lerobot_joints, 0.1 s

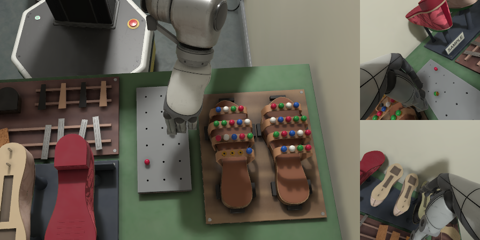R joints 87 30 -58 91 -125 95 -108, 630 56 301, 0 0 -100, 100 0 0, 104, tips 9 -10 133, 25 112 135, 7 113 135, -11 113 131. L joints 2 48 -3 119 39 -69 18, 560 442 69, 7 -1 -100, -99 12 -7, 0, tips 18 -39 122, 19 -60 124, 7 -48 73, -11 -45 65. Torso joints 746. Base. Camera 862 483 839, -37 -5 -93, -9 100 -2
{"right_j1.pos": 87.3, "right_j2.pos": 29.8, "right_j3.pos": -57.8, "right_j4.pos": 90.8, "right_j5.pos": -124.9, "right_j6.pos": 94.9, "right_j7.pos": -108.2, "right_grip.pos": 100, "right_thumb_x.pos": 8.8, "right_thumb_y.pos": -10.0, "right_thumb_z.pos": 133.1, "right_index_x.pos": 24.9, "right_index_y.pos": 112.2, "right_index_z.pos": 134.9, "right_middle_x.pos": 6.5, "right_middle_y.pos": 112.7, "right_middle_z.pos": 135.4, "right_ring_x.pos": -11.4, "right_ring_y.pos": 113.1, "right_ring_z.pos": 131.4, "left_j1.pos": 2.0, "left_j2.pos": 48.1, "left_j3.pos": -2.9, "left_j4.pos": 118.8, "left_j5.pos": 39.3, "left_j6.pos": -69.2, "left_j7.pos": 17.8, "left_grip.pos": 0, "left_thumb_x.pos": 17.7, "left_thumb_y.pos": -38.8, "left_thumb_z.pos": 122.4, "left_index_x.pos": 19.1, "left_index_y.pos": -59.7, "left_index_z.pos": 124.1, "left_middle_x.pos": 7.4, "left_middle_y.pos": -47.6, "left_middle_z.pos": 73.5, "left_ring_x.pos": -10.6, "left_ring_y.pos": -44.5, "left_ring_z.pos": 64.9, "t1.pos": 746.0, "forward.pos": 0.0, "left.pos": 0.0, "turn_left.pos": 0.0}

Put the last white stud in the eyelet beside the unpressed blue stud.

{"right_j1.pos": 87.3, "right_j2.pos": 29.8, "right_j3.pos": -57.8, "right_j4.pos": 90.8, "right_j5.pos": -124.9, "right_j6.pos": 94.9, "right_j7.pos": -108.2, "right_grip.pos": 100, "right_thumb_x.pos": 8.8, "right_thumb_y.pos": -9.9, "right_thumb_z.pos": 133.1, "right_index_x.pos": 24.9, "right_index_y.pos": 112.2, "right_index_z.pos": 134.9, "right_middle_x.pos": 6.5, "right_middle_y.pos": 112.7, "right_middle_z.pos": 135.4, "right_ring_x.pos": -11.4, "right_ring_y.pos": 113.0, "right_ring_z.pos": 131.4, "left_j1.pos": 4.6, "left_j2.pos": 51.8, "left_j3.pos": -0.3, "left_j4.pos": 113.6, "left_j5.pos": 45.6, "left_j6.pos": -68.2, "left_j7.pos": 14.1, "left_grip.pos": 0, "left_thumb_x.pos": 17.7, "left_thumb_y.pos": -42.6, "left_thumb_z.pos": 121.2, "left_index_x.pos": 19.2, "left_index_y.pos": -56.5, "left_index_z.pos": 122.7, "left_middle_x.pos": 7.3, "left_middle_y.pos": -47.6, "left_middle_z.pos": 74.1, "left_ring_x.pos": -10.5, "left_ring_y.pos": -44.6, "left_ring_z.pos": 64.8, "t1.pos": 745.9, "forward.pos": 0.0, "left.pos": 0.0, "turn_left.pos": 0.0}
